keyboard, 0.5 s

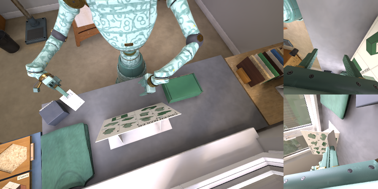R -446 698 276, 72 40 -56, -32 92 24, 0. L -3 752 342, -52 85 6, 11 14 -98, 74. Base. Camera 872, 0 93 37, 100 0 0

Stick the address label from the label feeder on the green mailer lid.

B -23 119 4.4
